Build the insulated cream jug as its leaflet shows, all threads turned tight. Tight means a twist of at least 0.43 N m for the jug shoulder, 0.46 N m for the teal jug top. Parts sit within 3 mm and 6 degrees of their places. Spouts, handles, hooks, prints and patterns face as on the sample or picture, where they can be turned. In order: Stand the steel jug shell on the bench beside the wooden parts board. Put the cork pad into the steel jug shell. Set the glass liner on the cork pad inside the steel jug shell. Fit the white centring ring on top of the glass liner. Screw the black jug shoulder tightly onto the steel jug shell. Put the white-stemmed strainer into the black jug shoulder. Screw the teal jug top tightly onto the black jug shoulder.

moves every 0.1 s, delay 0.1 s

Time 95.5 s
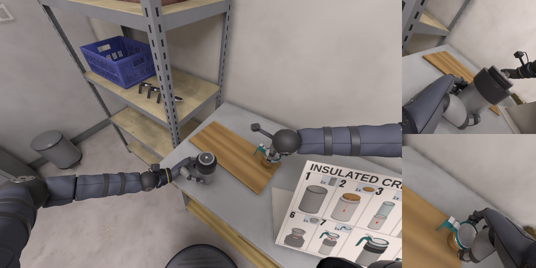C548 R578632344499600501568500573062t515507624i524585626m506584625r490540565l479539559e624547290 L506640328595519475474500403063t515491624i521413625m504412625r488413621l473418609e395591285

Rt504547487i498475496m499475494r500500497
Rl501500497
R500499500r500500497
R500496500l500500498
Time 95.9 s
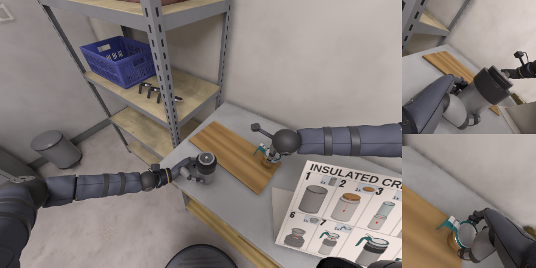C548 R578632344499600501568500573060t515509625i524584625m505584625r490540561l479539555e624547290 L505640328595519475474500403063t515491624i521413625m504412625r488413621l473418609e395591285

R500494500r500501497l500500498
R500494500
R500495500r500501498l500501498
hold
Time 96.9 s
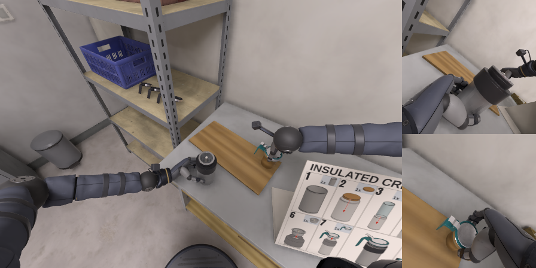C548 R578629344499600501568500573060t515509625i524584625m505584625r490542557l478541551e625546289 L506640328595519475474500403063t515491624i521413625m504413625r488414621l473418609e395591285

R494463499500495500500
R487460497499492500500e504482492
R480461495499489500500e499482497
R471466493500487500500e495485503
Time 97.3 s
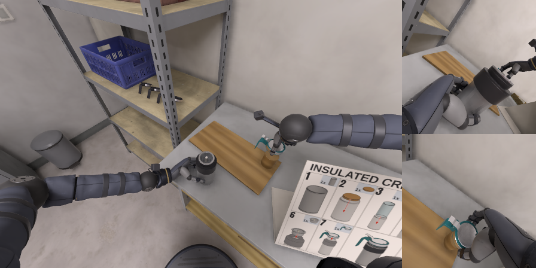C548 R575615344499600500562500578060t515509625i524584625m505584625r489543556l478542551e626541286 L505639328595519475474500403063t515491624i521413625m504412625r488413621l473418609e394591286

R462472492500485500500e490485510
R455478490500483500500e485484516
R450482489500482500500
R447485488500481500500
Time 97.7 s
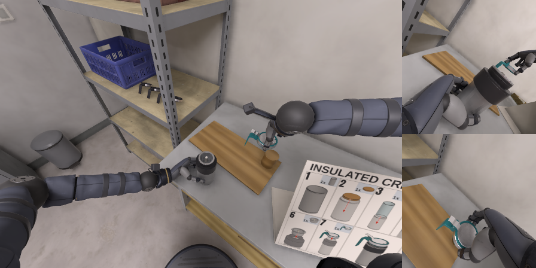C548 R560602340500600500544500590060t515509625i524584625m505584625r489543556l478542551e622534290 L505639328595519475474500403063t515491624i521413625m504412625r488413621l473418609e394591286

R446486488500480500500
R446485488500480500500
R447485488500480500500e469483521
R448487488500480501500e468483518
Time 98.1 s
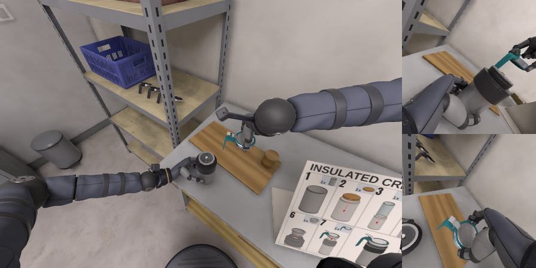C548 R537596335500600500516500599060t515509625i524584625m505584625r489543556l478542551e611528300 L506640328595519475474500403063t515491624i521413625m504413625r488414621l473418609e395591285

R450489489499481501500e469488517
R455496490499481501500
R463507492500480500500
R473519494500481500500
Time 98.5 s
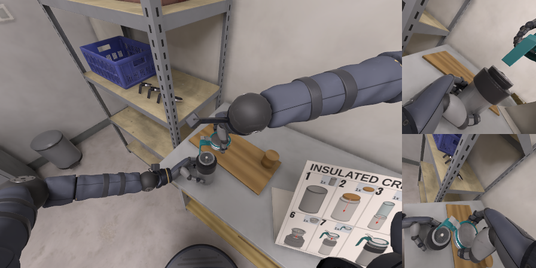C548 R518592331500600500491500600060t515509625i524584625m505584625r489543556l478542551e598523308 L506640328595519475474500403063t515491624i521413625m504412625r488413621l473418609e395591286

R483528496500482501500
R491530498500485501500t502546487m501476494r500501500
R497525499500489501500
R500516499500494500500
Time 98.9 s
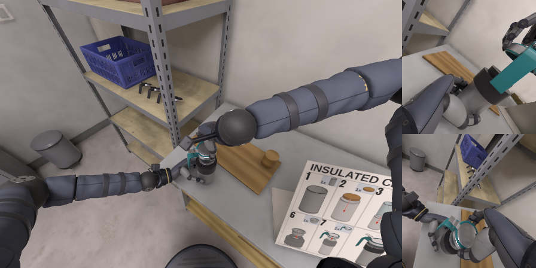C548 R507602328500600500462501592060t515509625i524584625m506584625r489543556l478542551e594530312 L506640328595519475474500403063t515491624i521413625m504413625r488414621l473418609e395591285

R500507500
hold
R500500500500500501500
Rt505546487m499475493
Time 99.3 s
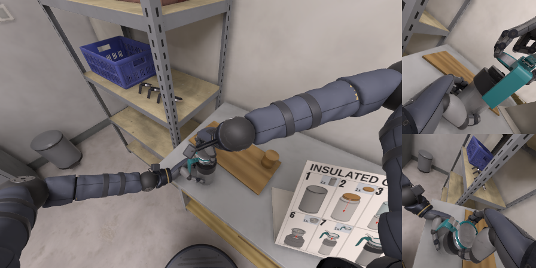C548 R506606328500600500457501590060t513509624i525584625m507584625r490543556l478542551e594533313 L506640328595519475474500403063t515491624i521413625m504412625r488414621l473418609e395591285

hold
hold
R501504500
R502508500t506546487i496475496
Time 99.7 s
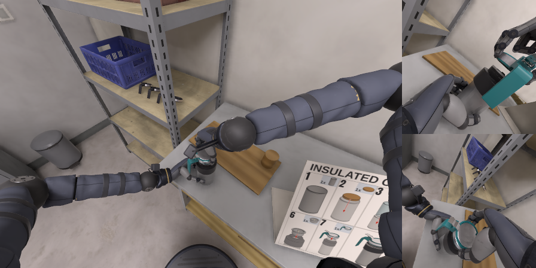C548 R507607328500600500456500590060t513509624i525584625m507584625r490543556l478542551e595533313 L506640328595519475474500403063t515491624i521413625m504412625r488414621l473418609e395591285

R501510500
R500509500
R500507500
R500505500500502500500 L500500500500499500500
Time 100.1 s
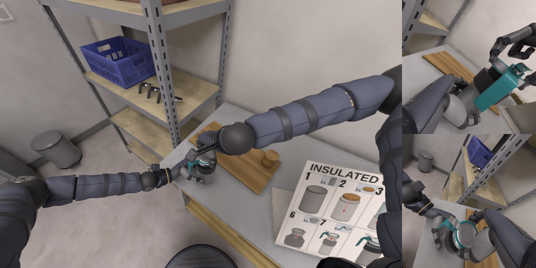C548 R507610328500600500456500590060t516509625i523584625m506583625r490543556l478542551e595536313 L505640328595519475474500403063t515491624i521413625m504412625r488413621l473418609e395591285

R501504500500512500500e488501505 L500500499500495500500
R501504500500523499500 L500500498499491499500
R501503500499534499500 L499500498499487499500e496531462
R500503499499541500500 L499500498500485500500e502540449
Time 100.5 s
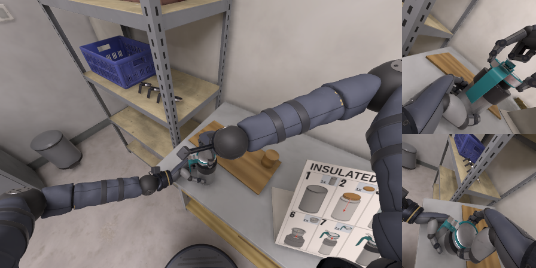C548 R507610328500600500478500598060t516508625i523584625m506583625r490543556l478542551e590535315 L506639328597519483483500401063t515491624i521413625m504413625r488414621l473418609e393595280

R500503499500540500500 L500500498500485500500e509545441
R499500499500533500500 L500499497500487499500e511534453
R500500499500529500500 L500499497500489499500e504511483
R500500500500529499500e473500505 L501500498500489500500
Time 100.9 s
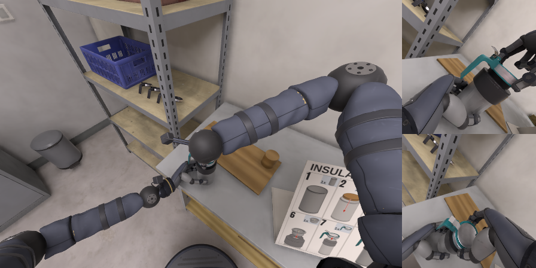C548 R507612328499600500531500595060t515508625i523584625m506583625r490543556l478542551e576539321 L506639328598518503503500400063t515491624i521413625m504413625r487414621l473418609e396611260

R500500500500536499500e468494504 L500500499500486500500
R500500500500545500500e465489502 L500500497500482500500
R500500499500551500500e463485499 L500500496500481500500
R500500499500552500500e468483497 L501500495499480500500
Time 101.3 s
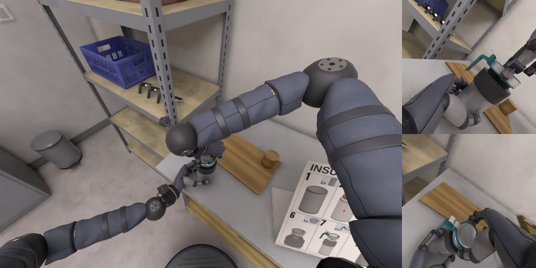C548 R507612328499600500578500563060t515508625i523584625m506583625r490543556l478542551e563538322 L506639327595519525525500403063t515491624i521413625m504413625r487414621l473418609e397613258

R500500499500552500500e476493498 L502500496499480500500
R500500500500552500500 L502500497500480500500
R501500500499552500500t503547487i499476496m500477494 L502500497500480500500
R501500500499552500500 L502500497500480499500e529517487
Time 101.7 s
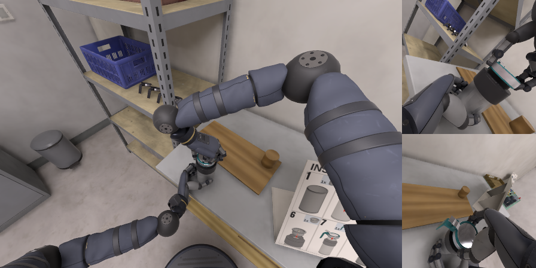C548 R507612328500600500600500491060t515508625i523584625m506583625r490543556l478542551e553535322 L506639327584519551552500414063t515491624i521413625m504413625r488414621l473418609e405620253

R500500500500552500500 L502500497500480499500
R500500500500552500500 L502500497500480500500
R501500500500552501500 L502500498500480500500
R501500501500552501500 L503500498500480499500
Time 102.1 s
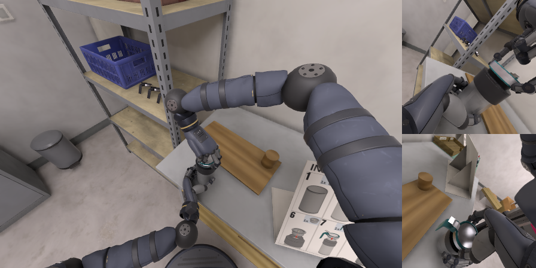C548 R507612327500600500565500424060t513509624i525584625m506583625r490543556l478542551e557541323 L506639326566519573574500433063t515491624i521413625m504413625r488414621l473418609e418627247

R501500501500552500500 L503500498500480499500
R501500500500552500500 L504500498500480500500
R501500500501553501500 L504500498500480500500e541505496
R501500500501552501500t507547487i497476496m499476494 L503500499500480499500
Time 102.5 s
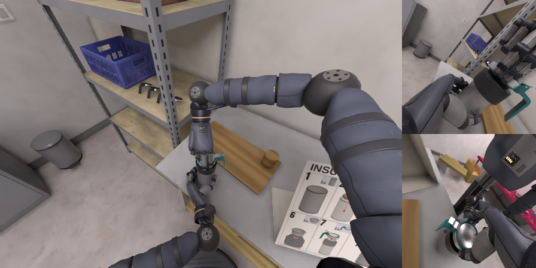C548 R507612328501600500494500400060t512509624i525584625m506584625r490543556l478542551e569543322 L506640326542519589590501457063t515491624i521413625m504413625r488414621l473418609e435632242

R501499500500544501500 L503500499500483499500
R501499500500534501500 L503500499500487500500
R500499500501521501500 L501500500500493500500
R500499500 L499500500500497499500
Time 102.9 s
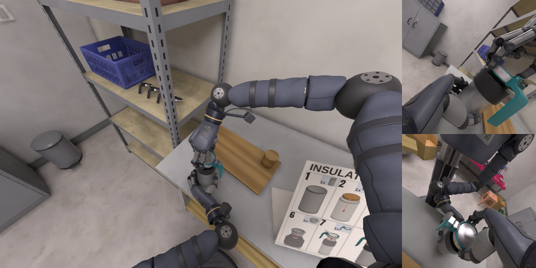C548 R506613328500600499439499421060t513509624i524584625m506583625r490543556l478542551e585543318 L507640326521519596598501478063t515491624i521413625m504413625r488414621l473418609e450633242

L499500500
R500499500500500500500t507547487
hold
Rt506541490i498479497m500479495
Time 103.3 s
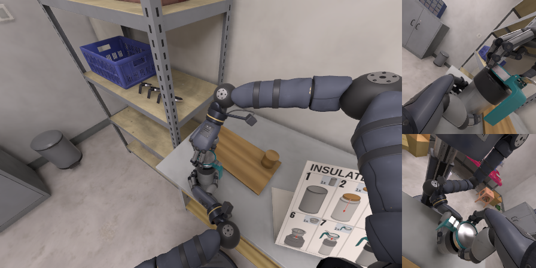C548 R507612328500600499437500423060t514509625i524584625m506583625r490543556l478542551e587542317 L507640326520519596598500479063t515491624i521414625m504413625r488414621l473418609e452633241

Rt502518499i499491500m500491499
Rt499500500i500501500m500501500
Rt499498500i500502500m500502500
Rt499498500i500503500m500503500
Rt500497500i500503500m500503500
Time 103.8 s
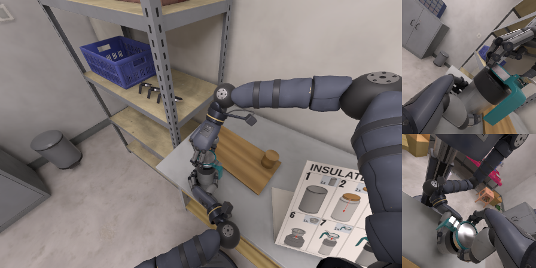C548 R507612328500600500437500423065t514506625i524586625m505585625r490543556l478542551e587542317 L507640326520519596598500479063t515491624i521414625m504413625r488414621l473418609e452633242

Rt500490499i500509500m500510500r500498503l501499503
Rt501491500i500510500m501511500r500499503l500499503
Rt501495500i500505500m501506500r500498506l501498506
Rt501500500l500499503
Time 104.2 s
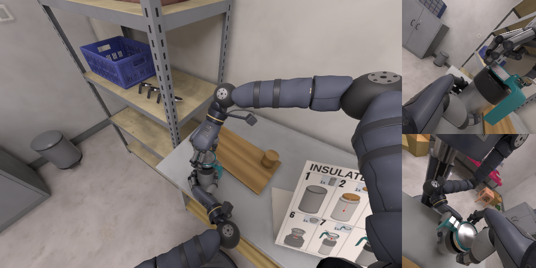C548 R507612328500600500437500423078t514500624i524593626m505592626r490542558l478541552e587542318 L507640326520519596598500480063t515491624i521414625m504413625r488414621l473418609e452633242

Rm500499500
Rt500501500r500500502l500500502
Rr500500502
R499494500r500500502
R499485500r500500502l501500502
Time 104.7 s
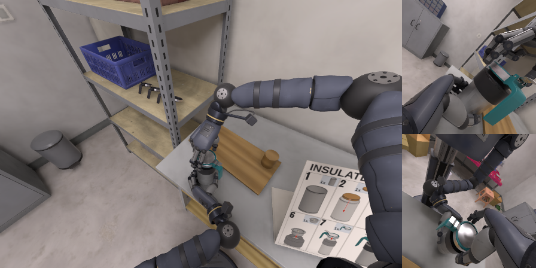C548 R507612328500600500437500423083t515498624i524595626m506596626r490541564l478540557e587542318 L507640326520519596598500479063t515491624i521414625m504413625r488414621l473418609e452633242

R500479499 L499500500500503500500
R500477499500499500500 L498500500500507500500
R500484500500491500500r500499501 L497500501500512499500
R499493501500481500500 L496500501500516499500
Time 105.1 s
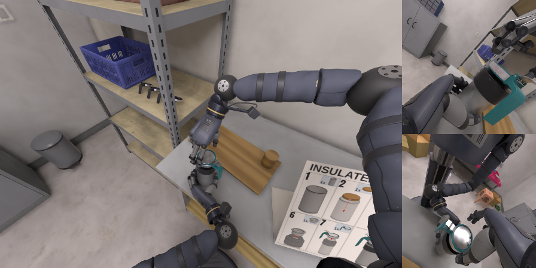C548 R507605328500600500437500422083t515498624i524595626m506596626r490541565l479540559e588539317 L507640326525519595597501475063t516491624i521413625m504413625r488414621l473418609e449633241

R499500500500468499500 L496500502500518499500e461498506
R499501500500458499500 L496500502500518499500
R499501500500453500500 L497500502500518500500
R500500500500452500500 L497500502500518500500
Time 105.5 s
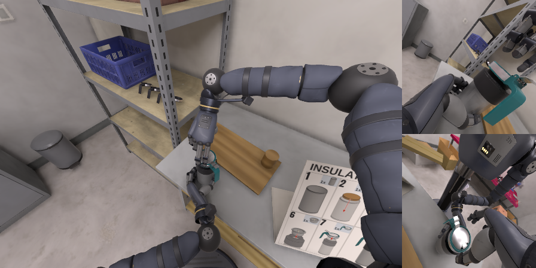C548 R507603328500600500476500403083t515498624i524595626m506596626r490540566l479540559e578539320 L506639327547519586588500452063t515491624i521414625m504413625r488414621l473418609e434632243

R501500499500452500500 L498500501500518499500
R501500499500452499500 L498500502500518499500
R500500500501452499500e471492501 L498500502500517500500
R500500500501452500500e474480498 L497500503500517500500
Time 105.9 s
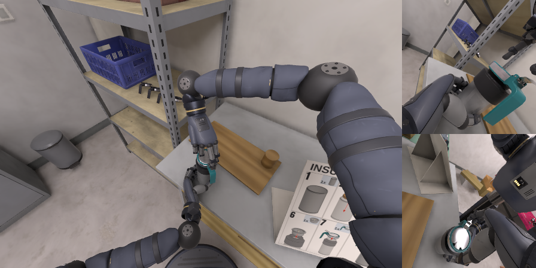C548 R507603328500600500545500411083t515498624i524595626m506596626r490540566l479540559e564540322 L506639327568519571572500430063t515491624i521413625m504413625r488414621l473418609e419628247

R500500500500452500500e477470494 L497500502500518499500
R501500500500453500500e482471493 L498500502500518499500
R501500500500453500500 L499500503499518500500
R501499500500453500500 L499500504499517500500
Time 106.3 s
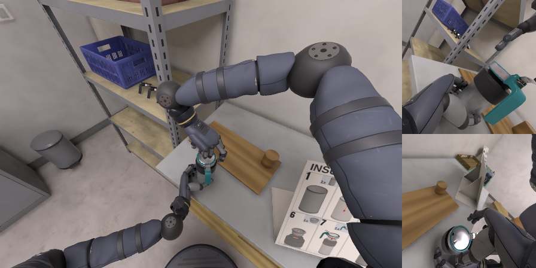C548 R507603328500600500592501462083t515498624i524595626m506596626r490540566l479540559e554530321 L506639327584519551552500414063t515491624i521413625m504413625r488414621l473418609e406621252

R501500500500459500500 L499500503500515500500
R500501500500469500500 L499500502500512500500
R500510500500482500500 L499500501499507500500
R500520500500493499500
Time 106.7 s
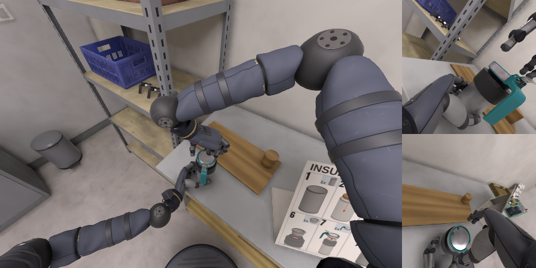C548 R507603328499600500598501520083t515498624i524595626m506596626r490540566l479540559e555526319 L506640327593519531531501405063t515491624i521413625m504413625r488414621l473418609e399615257

R500523500
R500518500
R500510500
R500504500
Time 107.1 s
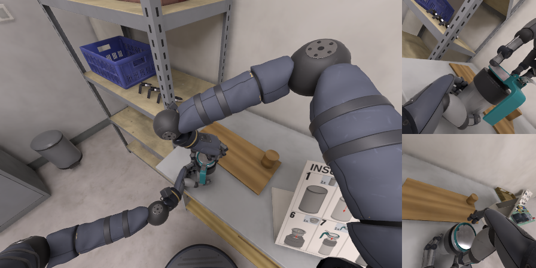C548 R507611328501600500596500527083t515498624i524595626m506596626r490540566l479540559e553530320 L506640327594520529529500404063t515491624i521414625m504413625r488414621l473418609e398614257

hold
hold
Rt500503500i500499500m500498500
Rt500505500i500496500m500496500
Rt500505500m500495500
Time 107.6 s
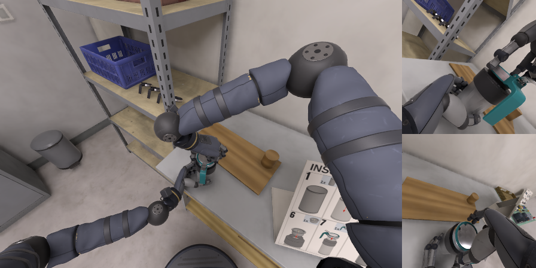C548 R507612328500600500596500526080t515500624i524595626m506595626r490540566l479540559e553531321 L505640327594520529530500404063t515491624i521414625m504413625r488414621l473418609e398614257

Rt500505500i500496500m500495500
Rt500505500i500496500m500495500
Rt500505500m500495500
Rt500499500i500496500m500495500
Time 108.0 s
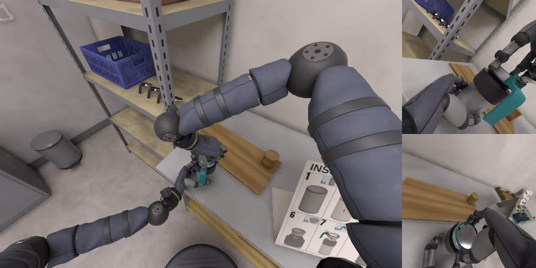C548 R507612328500600500597500526069t515505624i524589626m506588626r490540566l479540559e553531321 L505640327594520529530500404063t515491624i521413625m504413625r488414621l473418609e398614257

Rt500499500i500496500m500495500
Ri500496500m500495500
Ri500496500m500499500
Ri500496500
Ri500501500
Rt501515500i500495500m500492499r500500499l500500499
Rt502533496i499486498m500484496r500500497l500500498
Rt503547489i498476496m500477493l501500497
Rr500500497
